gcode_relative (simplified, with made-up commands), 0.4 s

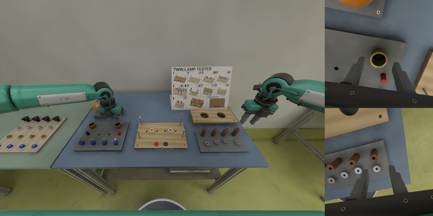R 491 -423 141, -1 0 -100, -6 -100 0, 38. L 553 269 69, 0 0 -100, 1 -100 0, 53. Base. Head 0 42. Camera 138 -1 554, 74 0 -67, 0 -100 0

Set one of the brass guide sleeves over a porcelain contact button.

T2 G91 G1 X1.1 Y0.6 Z-26.1
